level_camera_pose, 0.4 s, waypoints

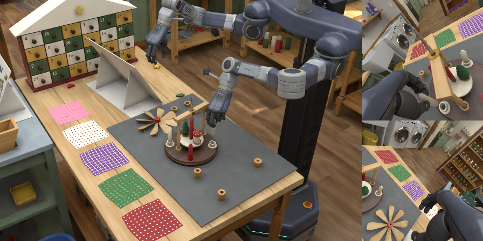R -97 834 1569, 0 100 0, -62 0 -79, 47, tips 15 15 124, 24 78 125, 6 78 125, -10 40 66, -21 40 59. L 134 1010 1349, 0 100 -1, 51 1 86, 8, tips 15 -37 124, 24 -60 125, 7 -60 125, -11 -42 56, -22 -41 51. Base. Camera 1166, 0 60 80, 100 0 0
R476709642500600500438500421047t500500500i500500500m500500500r500500500l500500500 L533752587500600499551501586008t500500500i500500500m500500500r500500500l500500500 B500500500

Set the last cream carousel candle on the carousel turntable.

L533757588499600498551503586000t502483494i498509497m500509496l501501501
